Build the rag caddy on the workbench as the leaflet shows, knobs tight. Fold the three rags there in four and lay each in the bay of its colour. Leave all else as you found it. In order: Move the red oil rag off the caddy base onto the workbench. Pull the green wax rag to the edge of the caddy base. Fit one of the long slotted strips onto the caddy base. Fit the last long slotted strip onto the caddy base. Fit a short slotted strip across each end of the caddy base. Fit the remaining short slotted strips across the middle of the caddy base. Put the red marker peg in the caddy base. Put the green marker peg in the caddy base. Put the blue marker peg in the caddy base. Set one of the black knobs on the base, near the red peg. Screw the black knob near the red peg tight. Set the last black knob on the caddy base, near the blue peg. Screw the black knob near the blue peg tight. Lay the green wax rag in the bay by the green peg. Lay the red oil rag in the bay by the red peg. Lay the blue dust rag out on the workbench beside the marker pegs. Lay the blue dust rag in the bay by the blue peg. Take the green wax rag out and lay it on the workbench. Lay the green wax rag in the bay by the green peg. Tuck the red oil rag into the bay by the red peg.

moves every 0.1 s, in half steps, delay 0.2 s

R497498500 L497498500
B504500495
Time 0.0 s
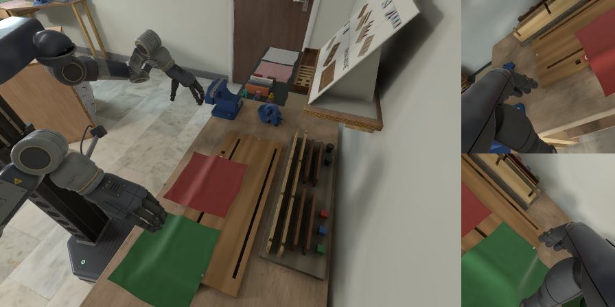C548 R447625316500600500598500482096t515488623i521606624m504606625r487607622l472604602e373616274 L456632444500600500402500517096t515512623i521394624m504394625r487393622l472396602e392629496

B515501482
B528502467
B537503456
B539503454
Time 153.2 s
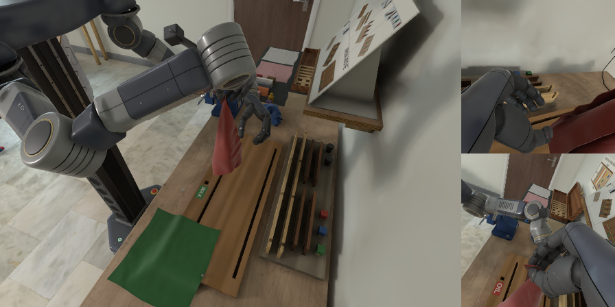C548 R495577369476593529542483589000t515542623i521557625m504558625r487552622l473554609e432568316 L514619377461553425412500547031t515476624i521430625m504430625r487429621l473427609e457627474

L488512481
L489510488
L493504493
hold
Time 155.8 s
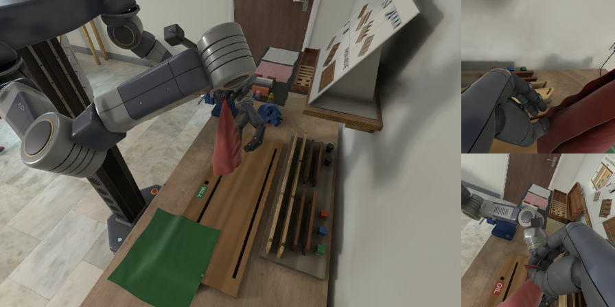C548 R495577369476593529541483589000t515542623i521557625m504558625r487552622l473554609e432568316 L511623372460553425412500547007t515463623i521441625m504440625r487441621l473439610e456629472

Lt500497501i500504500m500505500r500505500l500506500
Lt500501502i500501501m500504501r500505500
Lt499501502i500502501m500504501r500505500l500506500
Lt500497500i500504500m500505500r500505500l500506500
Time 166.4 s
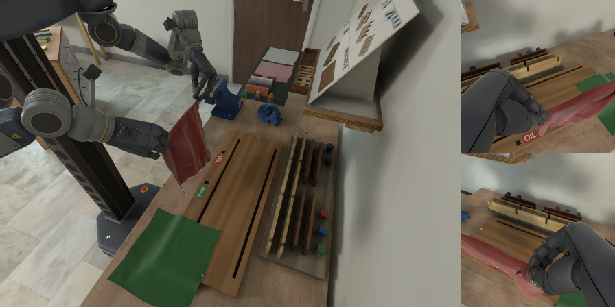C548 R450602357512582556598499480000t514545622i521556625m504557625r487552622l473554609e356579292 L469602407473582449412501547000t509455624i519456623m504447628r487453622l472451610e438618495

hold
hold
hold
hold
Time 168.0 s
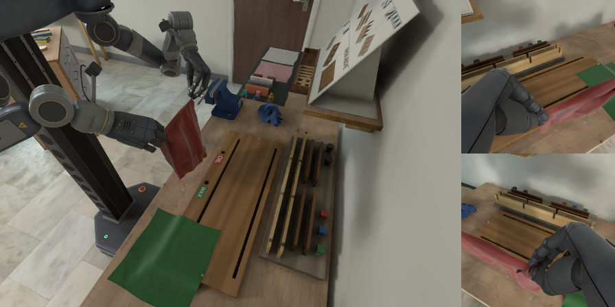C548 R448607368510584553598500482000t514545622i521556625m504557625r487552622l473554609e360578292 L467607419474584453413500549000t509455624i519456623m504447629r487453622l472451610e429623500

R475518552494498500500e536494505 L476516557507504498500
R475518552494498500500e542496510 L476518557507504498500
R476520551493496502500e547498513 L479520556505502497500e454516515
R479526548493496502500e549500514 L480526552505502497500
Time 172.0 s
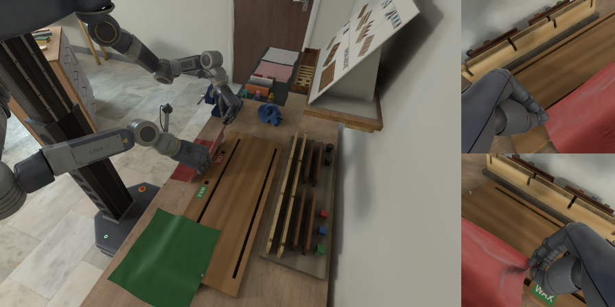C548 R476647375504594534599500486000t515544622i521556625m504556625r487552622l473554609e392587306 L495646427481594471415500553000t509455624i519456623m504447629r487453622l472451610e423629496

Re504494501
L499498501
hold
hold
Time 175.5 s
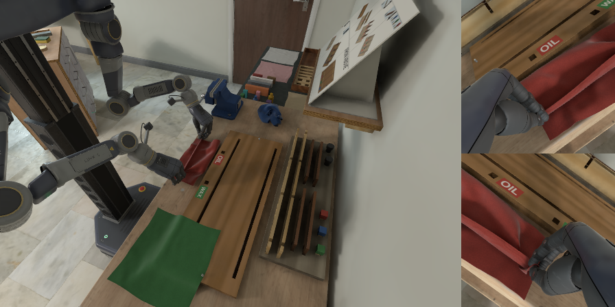C548 R450672381504598520598500482000t515544622i521556625m504556625r487552622l473554609e383607308 L468672434490598482413500550000t509455624i519456623m504447629r487453622l472451610e379647458

R493502502497500500500 L492500503501500499500e491496486
R490504502496500502500 L489502503503500497500e487496478
R487504502496500502500 L489502503e488498481
R489504503 L489502503503498497500e489496482
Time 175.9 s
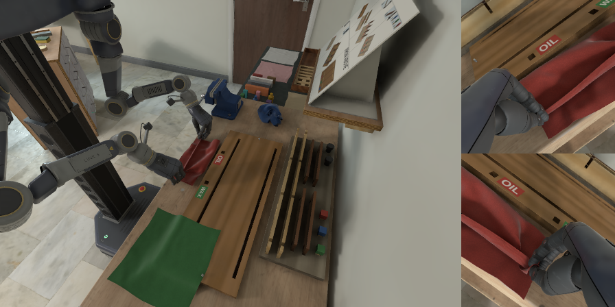C548 R449673381503598519598500483000t515544622i521556625m504556625r487552622l473554609e383607309 L467673434490598483413500550000t509455624i519456623m504447628r487453622l472451610e377646455

R489504503496500502500 L489502503504500498500e489496479
R492502503 L492502503e494496486
L497500503501500499500e497498497
hold
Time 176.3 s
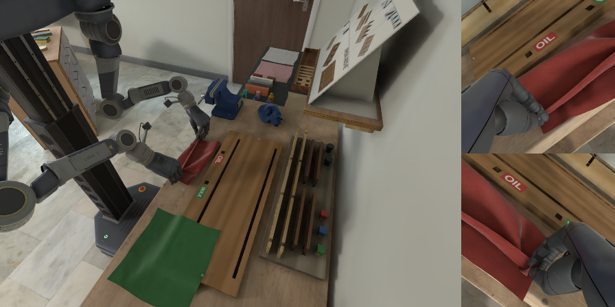C548 R447674382503599517599500483000t515544622i521556625m504556625r487552622l473554609e383608309 L465674434491598485413500550000t509455624i519456623m504447628r487453622l472451610e375645450

R497500500
hold
Rt502509497i499492498m500497499 Lt508481493i501506497m500511494r500499500l500499500
R497500500t501506498i499494498 L497498503t507492497i501499500m500503497r500495500l499495500
Rt501505498i499495498m500498499r500499500l500499500 Lt506504500i501494501m500499497r500492500l500494500
R497500500t501503499i499496498 Lt506508500i501487503m500497497r500492500l500493500
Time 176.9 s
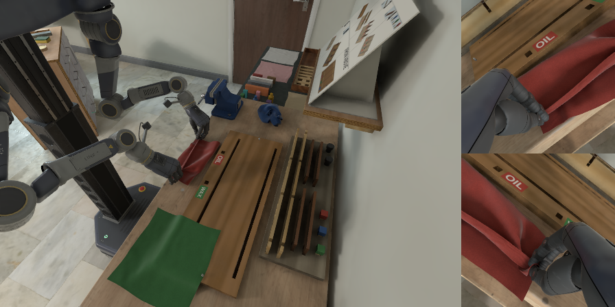C548 R447674382503599517598500483000t515544622i521556625m504556625r487552622l473554609e383608309 L465674434492599485413500550000t509454624i520456623m504447628r487453622l472451610e374645450

Rt501501500i500496499m500498500 Lt506510501i501490502m500499497l500495500
Rt501499501i500497500m500499500 Lt507509501
Ri500497499 Lt502503501l500498500
Rt501500500l500499500 Li500498500m500499500r500498500l501498500
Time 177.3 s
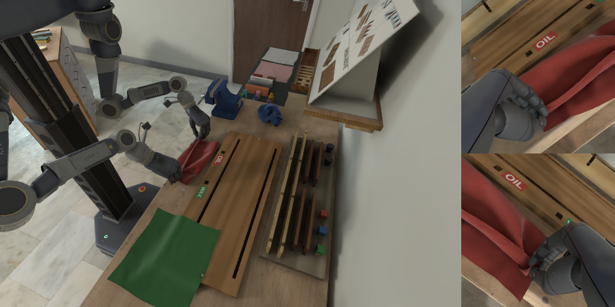C548 R446674382502599516598500483000t514543623i521556626m504556625r487551622l473553609e383608309 L465674434492599485413500550002t515462624i521445625m504444625r487444621l472443610e374645450

Rt501499500i499498499l499500500 L496500499t499501500i500497500m500498501r500497500l501497500
R496500502t501498500i500499500r500503500l500503500 L494500500t499500500i500499500m500499501r500499500l500499500
R495500503t501492501i500505500m500505500r500508500l500507500 Lt499504499i500495500m500496500r500496500l500495500
R495498503t500494501i500504500m500504500r500508500l500507500 L495500503t499501500i500498500m500499500r500499500l500498500
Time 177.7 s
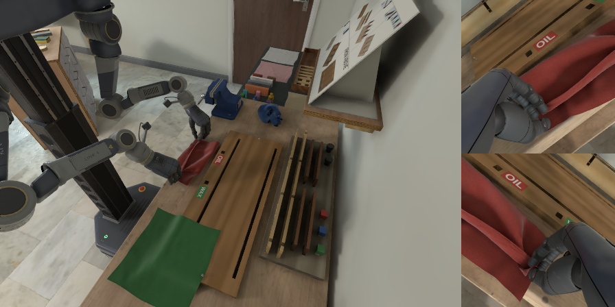C548 R446674382502599516598500483000t514541624i521556625m504556625r487551622l472553609e383608309 L465674434492599485413500550007t516464625i521442625m504442625r487442621l473440610e374644449

R495498503t500490500i500509500m500509500r500511500l499511500 L495500503t500506500i500494500m500494500r500494500l500494500
R493498502t500496500i500504500m500503500r500505500l500505500 L495498503t500502500i500498500m500498500r500498500l500498500
R493500502t500493500i500507500m500506500r500507500l500508500 L495498503t500507500i500494500m500493500r500493500l500494500
R493500502t500498500i500502500m500501500r500502500l501502500 L492500503t500502500i500498500m500498500r500498500l500499500
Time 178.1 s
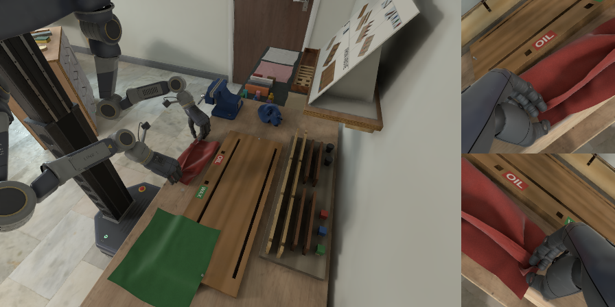C548 R445674382502599516598500483016t515532624i521562625m504563625r487562622l472564609e383608309 L464674435492599485413500550015t515468625i521438625m504438625r487438621l472435610e373644448

R489500503t500493500i500506500m500506500r500506500l500507500 L488500505t500506500i500494500m500494500r500494500l500494500
R482498505t500498500i500501500m500502500r500502500l500502500 L485498508t500501500i500498500m500499500r500499500l500499500
R478498507t500495500i500504500m500505500r500504500l500505500 L481498510t500505500i500496500m500496500r500495500l500495500
R475498507t500499500i500501500m500501500r500501500l500501500 L476498508t500501500i499500500m501500500r501500500l500500499
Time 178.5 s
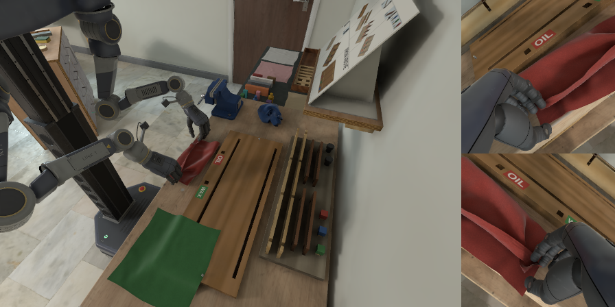C548 R444674383502599516599500483026t515526624i521568625m504567625r487568622l472570609e382609309 L462674436492599485413500550025t515473624i521433625m504433625r487432622l472430610e372643445

R475496507t500497500i500503500m500503500r500503500l500503500 L475496510t500504500i500497500m500496500r500497500l500496500
R475492507t500499500i500501500m500501500r500501500l500501500 L478492510t500501500i500499500m500499500r499500500l500499500
R485484505t500497500i500502500m500502500r500503500l500503500 L486484506t500503500i500497500m500497500r500497500l500497500
R495478503497500500500t500498500r500501500l500501500e510490498 L495478503503500500500t500501500i500499500m500499500r500499500l500500499
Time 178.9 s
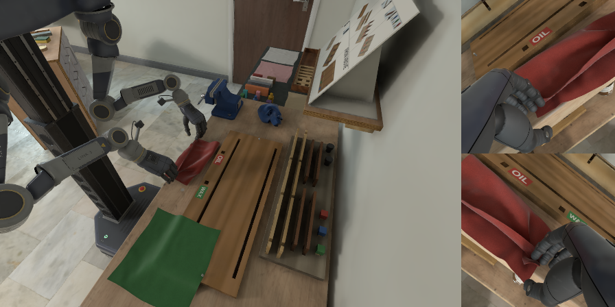C548 R439673384503599517598500483031t515524624i521570625m504570625r487570622l472572609e380610309 L458673437492599485413500550030t515476624i521431625m504431625r488430622l472428609e369641441

R501474501t500498500i500502500m500502500r500502500l500502500e515486498 L501474501t500502500i500498500m500498500r500497500l500498500
R503472503e513486498 L504472501t500501500i500499500m500499500r500499500l500499500e512508513
R503472500497500500500t500498500r500502500l500502500e510488498 L503472500501500499500t500502500i500498500m500498500r500498500l500498500
R503472500i500501500m500501500r500501500e511488499 L501472499t500501500i500499500m500499500r501500500
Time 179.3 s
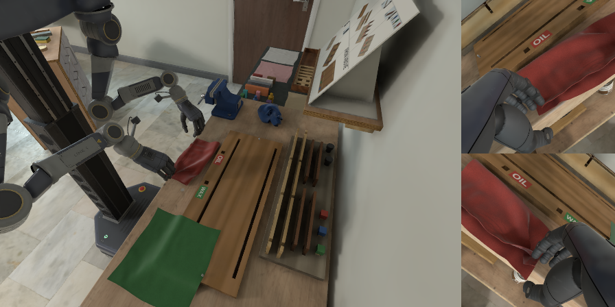C548 R438669384503599515598500483036t515522624i521572625m504572625r487573622l472575610e381608308 L457668438492599487413500550035t515478624i521428625m504428625r487427622l472426609e370642442

R503472500i500501500m500501500r500501500e511488499 L503472500t500502500i500499500m500499500r500499500l500498500
R503472500i500501500m500501500e510486498 L503472500501500499500t501501500l500499500
R503476500497500500500m500501500r500501500l500501500 L501478499t501501500i500499500m500499500r500499500l500499500
R500484500 L501484499r500499500
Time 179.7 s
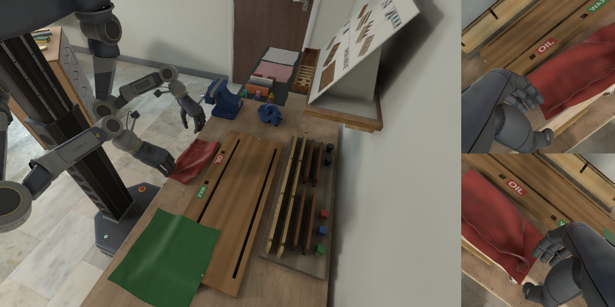C548 R439663384502599514598500482039t514520624i521574625m504574625r487574622l472576610e384605308 L458662438493599488413500550038t514480624i521427625m504427626r488426622l472424609e373644447

R500490500 L500490500500500500500t500501500
hold
hold
hold
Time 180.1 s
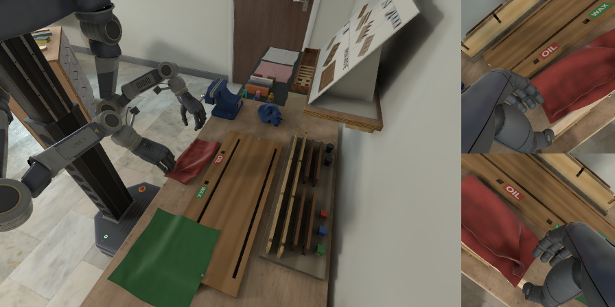C548 R439659384502599513598500483039t514520624i521574625m504574625r487575622l472577610e385604308 L459659437493599488413500549039t515480624i521426625m504426626r488425622l472423609e374645450

B500496500
B502485500
B506471500
B508458500
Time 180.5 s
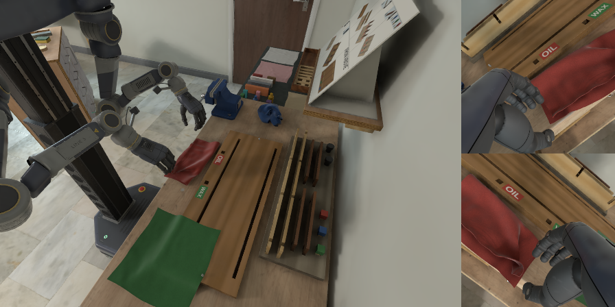C548 R439659382502599512598500483039t515520624i521574625m504574625r487575622l472577610e384604305 L458659436493599487413500550040t515481624i521426625m504426626r488425622l472423609e373645447

B509449499
B510446499
B510447500
B508453500
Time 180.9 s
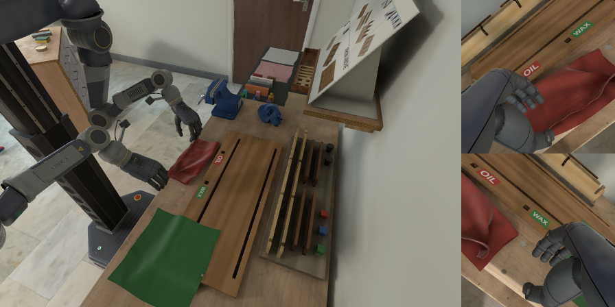C548 R435660359502599513598500482039t515520624i521574625m504574625r487575622l472577610e380604284 L455659413493599488413500550040t515481624i521426625m504426626r488425622l472423609e370645426

B507463500
B505477500
B502490500
hold
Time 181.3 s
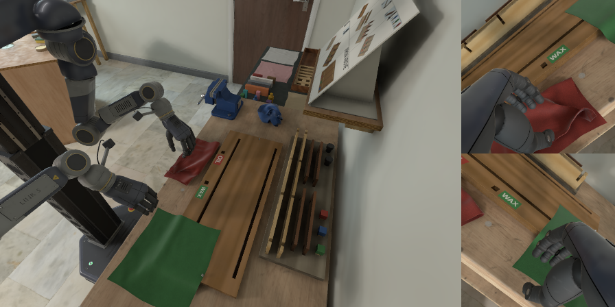C548 R432659343503599513598500483039t515520624i521574625m504574625r487575622l472577610e378604268 L452659396494599488413500550040t515481624i521426625m504426626r488425622l472423609e367645409

hold
hold
hold
hold
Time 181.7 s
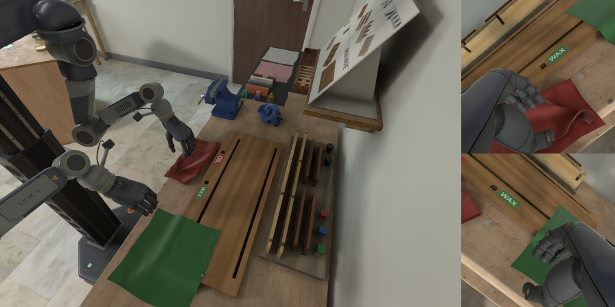C548 R432659344502599513598500482039t515520624i521574625m504574625r487575622l472577610e378604267 L452659397493599488413500550040t515481624i521426625m504426626r488425622l472423609e367645409

hold
hold
hold
R500496494t500499500i500501500 L505496488501504499500t500501500i500498500m500499500r500498500l500498500
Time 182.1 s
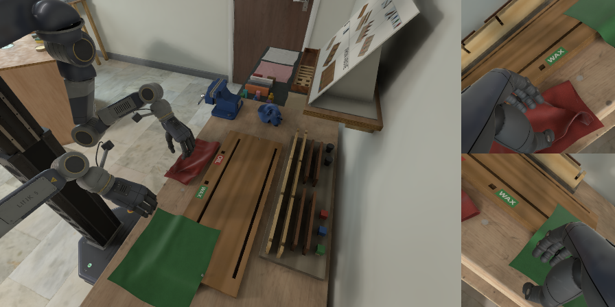C548 R432659343502599513598500482039t515520624i521574625m504574625r487575622l472577610e377604267 L452659396493599488413500550040t515481624i521426625m504426626r488425622l472423609e367645409

R499494483497498500500t500497500i500502500m500502500r500502500l500502500 L512494471501508499500t500504500i500496500m500496500r500496500l500496500
R499492475494496500500 L517492456503510497500
R500492470494496500500t501497500i500502500m500502500r500502500l500502500 L521492449503512497500t500502500i500499500m500498500e566508636
R500490467496498502500 L522490445503514497500t500503500i500497500m500497500r500497500l500497500e595492646
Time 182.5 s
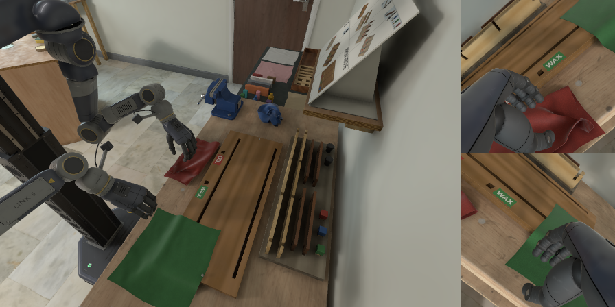C548 R432658339502599511599500484043t514518624i521576625m504576625r487576622l472578610e376602265 L455658391494599490416500554046t515484624i521423625m504423626r488422622l472420609e372647420

R501488466494496500500t500498500i500503500m500502500r500502500l500502500 L525488442504514496500t500502500i500498500m500498500r500498500l500498500e608478610
R501488466494496500500 L526486438504514496500t500505500i500495500m500496500r500496500l501497500
R499490465494496500500t500498500m500502500r500503500l500502500 L527486436501514496500t500502500i500498500m500498500r500498500
R499490462494496500500i500501500m500502500l501502500 L526486435501514496500t500505500i500495500m500495500r500495500l501497500
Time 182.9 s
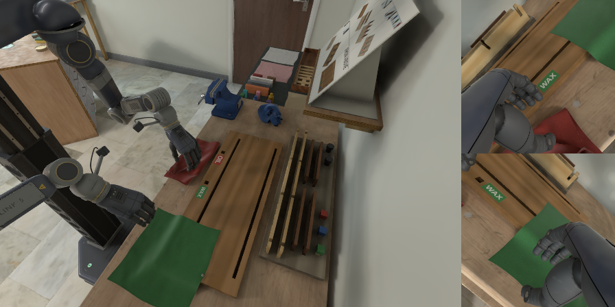C548 R433656332501600507599500487048t515516624i521578625m504578625r487578622l472580610e372596261 L460656378495600495422499563052t515487624i521420625m504420626r488419622l472417609e394643445

R498490463494496500500t500498500i500502500m500502500r500502500l501502500e482468484 L525486436502514494500t500502500i500498500m500498500r500498500l500498500
R499490465494496500500t500498500m500502500l500502500 L525486439502514494500t500505500i500495500m500495500r500495500l500497500
R502490464494496500500t500498500i500502500m500502500r500502500 L525488439503516497500t500502500i500498500m500498500r500498500l500499500
R502490464496496502500t500498500i500502500l500502500 L525494439503516497500t500505500i500495500m500495500r500495500l500498500
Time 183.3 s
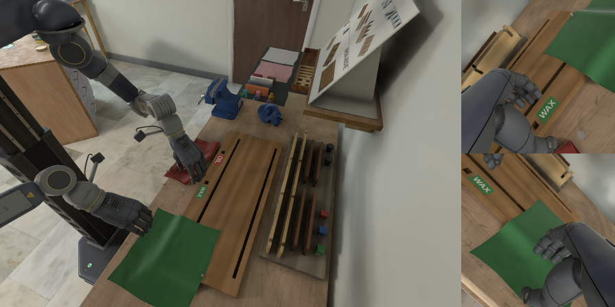C548 R433654323501600503599499490052t515514624i521580625m504580625r487581622l473583610e367590257 L466654364498600498430500571060t515491624i521415625m504415626r487415622l473413609e413636444

R504488463497496500500t500498500m500502500r500502500 L523498438501514496500t500503500i500498500m500498500r500498500
R505490461497496500500t500498500i500502500r500502500 L520504438500514497500t500504500i500496500m500496500r500496500l500497500
R505492461t500498500m500502500l500501500 L519510439500514497500i500498500
R508490461500496500500i500502500r500502500l500502500e480466490 L519514439500514497500t500503500i500497500m500497500r500497500l500496499
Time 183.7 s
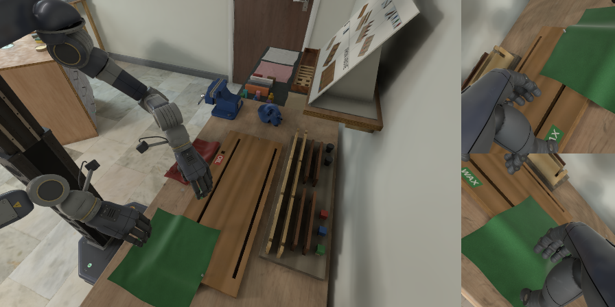C548 R434652315500600500600500493056t515511624i521582625m504583625r487583622l472585610e362584254 L472653350499600500438499579069t515495624i521411626m504411626r487411622l473411609e426629437

R509490463500494500500t500498500m500502500 L518516441499514499500t500503500i500498500m500497500r500498500l500496499
R509492463500496500500 L518516441499514499500i500498500r500498500e530474460
R509492465500496500500t500498500i499502500m500502500r500502500l500501500 L518518441499514499500t500502500i500498500m500498500r500498500l500498499e529470456
R509492463500496500500 L518518441499514499500
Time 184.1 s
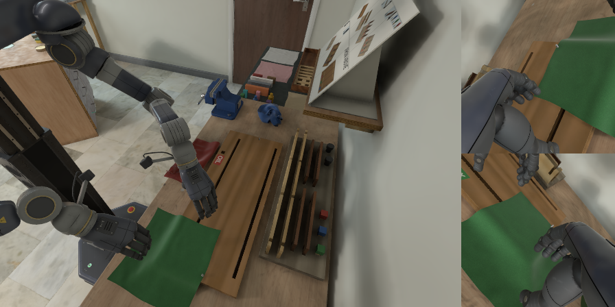C548 R437651306500600500600500496060t515509624i522584625m504585625r487585622l472587610e357578252 L476657336500600500447500585076t515499625i521408626m504407626r487407622l473406608e433624429

R509492463500494500500t500498500i500502500l500501500 L518518441499514499500t500502500r500499500l500498499
R505494470 L514514454499512499500i500499500r500499500l500499500
R504494480499498499500 L509510468499508499500
R502496491 L505504486
